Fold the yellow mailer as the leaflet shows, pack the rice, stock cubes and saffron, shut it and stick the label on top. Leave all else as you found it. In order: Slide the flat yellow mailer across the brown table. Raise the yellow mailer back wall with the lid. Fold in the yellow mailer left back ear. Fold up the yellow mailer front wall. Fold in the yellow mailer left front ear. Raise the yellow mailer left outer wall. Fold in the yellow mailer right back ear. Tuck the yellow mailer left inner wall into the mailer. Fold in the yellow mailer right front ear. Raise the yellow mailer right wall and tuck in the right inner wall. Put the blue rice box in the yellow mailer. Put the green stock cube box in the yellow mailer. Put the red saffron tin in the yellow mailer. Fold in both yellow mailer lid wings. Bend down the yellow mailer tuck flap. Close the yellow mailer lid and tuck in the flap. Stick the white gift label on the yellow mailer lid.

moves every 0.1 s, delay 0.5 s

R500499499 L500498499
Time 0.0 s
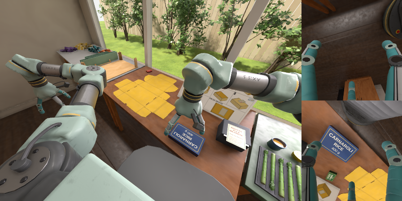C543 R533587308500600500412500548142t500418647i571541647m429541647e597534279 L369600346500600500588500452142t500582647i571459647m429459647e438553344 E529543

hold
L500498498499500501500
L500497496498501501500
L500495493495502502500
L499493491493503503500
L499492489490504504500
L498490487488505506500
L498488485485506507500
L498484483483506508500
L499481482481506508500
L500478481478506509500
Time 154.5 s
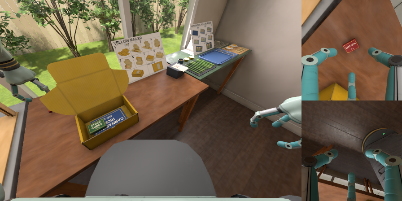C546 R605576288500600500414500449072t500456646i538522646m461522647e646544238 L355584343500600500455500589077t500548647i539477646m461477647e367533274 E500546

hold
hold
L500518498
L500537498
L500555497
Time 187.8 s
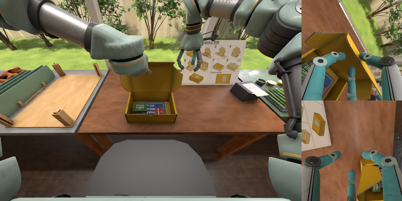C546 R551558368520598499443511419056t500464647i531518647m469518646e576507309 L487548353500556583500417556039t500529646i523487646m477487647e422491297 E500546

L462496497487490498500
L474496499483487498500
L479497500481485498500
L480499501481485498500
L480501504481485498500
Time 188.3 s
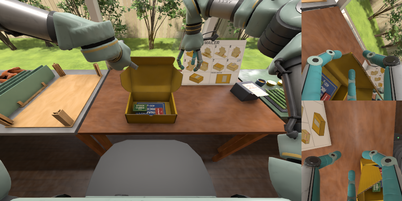C546 R551558368520598499443511419056t500464647i531518647m469518646e577507309 L468545354499558581499419558055t500536647i531482647m469482647e403493289 E500546

L482505508481486497500
L485508512480486497500
L490511515480486498500
L494512517480486498500
L497512518481485498500
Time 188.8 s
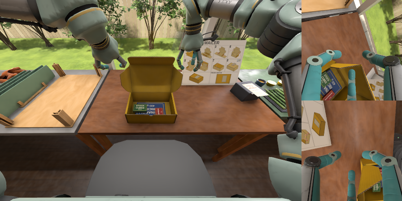C546 R551558368520598499443511419056t500464647i531518647m469518646e577507309 L457546354487577563484436575055t500536647i531482647m469482647e401492287 E500546

L498513518481485498500
L498513518482485498500
L498514518481486498500
L497514519481486497500
L498513518482487497500
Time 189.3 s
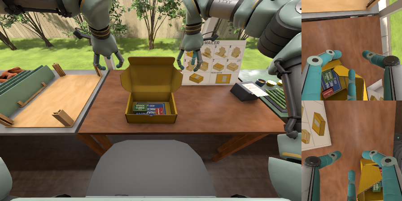C546 R551558368520598499443511419056t500464647i531518647m469518646e577507309 L453550359481590539468457584055t500536647i531482647m469482647e407493292 E500546

L499509512488490498500
hold
L500500500
hold
hold
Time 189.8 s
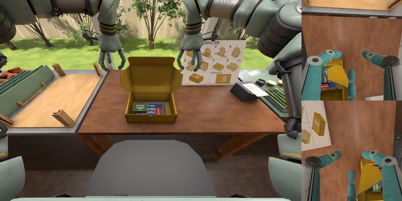C546 R551558368520598499443511419056t500464647i531518647m469518646e577507309 L451556366479597509449481584055t500536647i531482647m469482647e421498302 E500546

hold
hold
hold
R500500499500501500500 L499498500
hold
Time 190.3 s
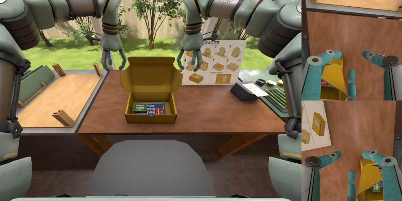C546 R551558368520598499443511419056t500464647i531518647m469518646e577507309 L451558368480598500443489582055t500536647i531482647m469482647e428501306 E500546

hold
L500499499
hold
hold
R488502498 L511502498
R477505497501499500500 L522505497
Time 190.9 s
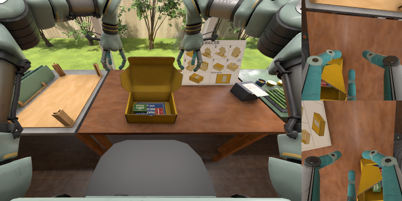C546 R551558368520598499442511419056t500464647i531518647m469518646e577507309 L451558368480598500443489582055t500536647i531482647m469482647e428501306 E500546

R466508497501499501500 L532508496500501499500
R464509497 L535509496
R463509497e477512510 L535509496501501499500
R465508496500500501500t500503500i497499500m503499500e477513510 L534509496500500499500t500497500i498501500m502501500
R474506494497506504500t500506499i493496498m506497499e483513508 L524506494498494496500t500495499i493504498m507504498
R485503492494512507500t500502500i498499500m502499500 L514504492494488493500t500487496i484509494m516509494
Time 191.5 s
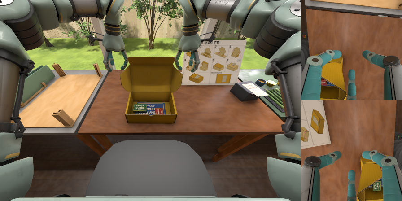C546 R545560368520598499443511419056t500464647i531518647m469518646e574508310 L456559368480598500443489582055t500536647i531482647m469482647e431502307 E500546

R494502490491517510500t500506498i492495498m507496498 L505502490491483490500t500481494i476514490m524514490
R498501489490519511500t500499501i502501501m499500501 L502501489489481489500t500503501i504497502m496497502
R498501489489520512500 L502500489489480488500i513492505m488493505
R498501489489521512500t500497501i504504501m497502501 L502500488489480489500t500512504i520488507m483490506
R498501488489521511500i503503501 L502500488489480489500i514491503m493496502
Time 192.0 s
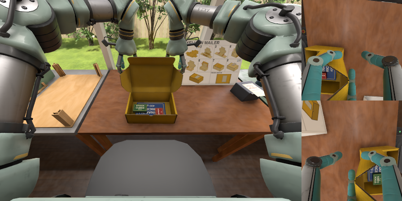C546 R533563366516599496439507421047t500468646i527515646m472516646e567511313 L468563367484599497440492579041t500530645i524486645m476486645e437505310 E500546

R498500488490520511500t500503500i497500500m503499500 L502501488489480489500t500497500i502498501m501501500
R497501489492520511500t500507498i492496498m508496498 L502501489492480489500t500494498i489505497m509505497
R498501490495519511500t500515495i481490493m518490493 L502502490495480489500t500484494i474514490m521512491
R497502491497520511500t500522491i473485486m526485487 L502502491497480489500t500476489i465519481m530517482
R497502492499520511500t500496502i503504502m496502502 L503502492498480489500t500482493i474514486m524513487
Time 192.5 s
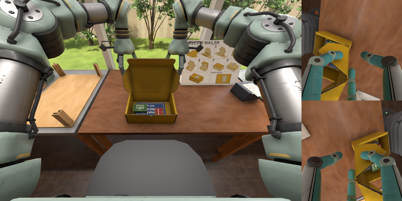C546 R532564362497598480420486441050t500467647i529516647m472516647e570516314 L470563362502598480421514560052t500533647i531483647m472484647e434509311 E500546

R497501492499520511500i512510506m487508506 L503501492498480489500t500512505i515490507m485490507
R496501492499519511500i519515509m480512508 L504501492499481489500i525482513m479486511
R495501492498519511500t500495501i515514505m492505502 L504502492499481489500t500516507i528479512m482487509
R494502493498519511500i510512503m499501500 L505502492499481489500t500506502i522482507m493495503
R495502493499520511500i505511502m502499499 L506501493498480489500t500500499i514484504
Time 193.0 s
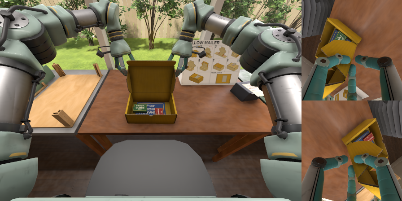C546 R530565359476594476411469467009t500485641i511503639m490505640e581523313 L471565359523594476411531535000t500511638i506500635m494498636e423513311 E500546

R496502493499520511500i501509501 L505501493498480489500t500499499i505489501
R495501493499520511500i498506500 L505501494498480489500t500501500i498492500
R495501493500519510500i496504499 L505501493500481490500t500501501i494495499m500500499
R496501490504515507500i495501499m501500500 L504502490505485493500i492499499
R497502486510510503500i494500499m502500500 L502502485510490496500i491501498m501500499e472504483
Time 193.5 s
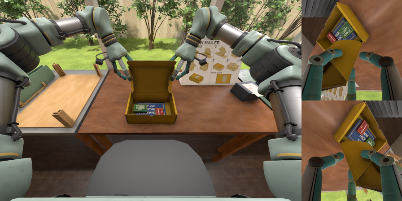C546 R528566356457589483411456491048t500471646i533516648m474515647e593532311 L473565357542589483411544510050t500528647i537482649m475485647e409519308 E500546

R498503482515506500500i495499499 L501503482515494499500i491503498
R498504481517504499500i494498499 L501504481517495501500i491505498
R498504481517504498500i495497499m503500500 L501504481517496502500i492505498
R499505482517503498500i495497499 L501504482517496502500i493505499m503501500
R499506483517501498500i496497499m504499499 L500506482517499501500i494504499
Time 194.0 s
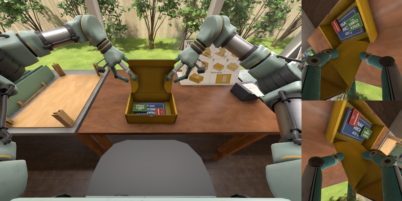C546 R526566354445583498417445510047t500471646i529520648m473515647e604542307 L475566354555583497417555491050t500529647i533477649m474485646e396524303 E500546

R500508483518498499500m505499499 L499508483518502501500i495504499
R501509484518495499500i497498499 L499509484519505501500m504501500
R502509485518493499500m505499499 L498509485518507501500
R503508488516489498500 L498508488516511502500m504502499
R504507491515484497500m505498499 L496507491514516503500i499500500
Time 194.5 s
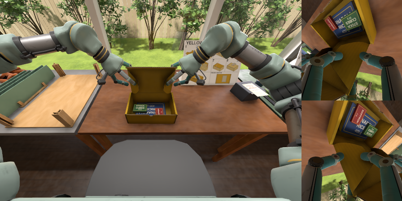C546 R526569348447582521416446501044t500471646i525516647m473515647e612546301 L476568348553582520416554499043t500529647i525484647m473485647e387523295 E500546

R505506493513481496500 L495506493513519504500
R505506494512479496500i498500500 L495506494512521504500i499499500
R505506494511479495500m505497498 L495506495512522504500i499499500
R505505495511479495500 L495505495511522504500i499498500m504502499
R504505495510480495500i499500500m505497498 L495505495511520504500i500498500
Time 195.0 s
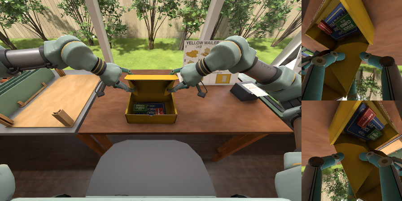C546 R526572343446577534416450479042t500471646i524514646m474516647e619550296 L475572344555577533416550522041t500529647i523487646m474485647e381526290 E500546

R504505495509482496500m505497498 L496504495509517504500
R504505495509484496500 L497504495509516504500
R504505495508485497500m506497498 L497504495508515504500e499501499
R503504495509485496500m506498499 L497504495509515504500
R503504495508485496500i499501500 L497504495508515504500m504501499
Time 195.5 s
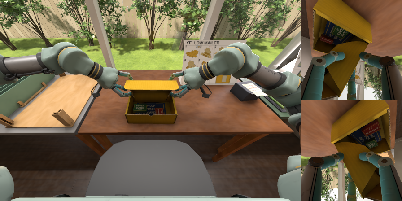C546 R528574341441575529424461448042t500471646i524514647m474515647e622552292 L473574342560575528425540553042t500529647i524486647m474485647e378530288 E500546

R503504496508484495500 L497504496508516505500m504501498
R503504496507484494500 L497505496507516506500
R503505496507484494500m505500498 L497505496507516506500
R503504496507485494500 L498504496507515506500
R502503497505489495500i499501499m504501499 L498503497505511505500m502499500
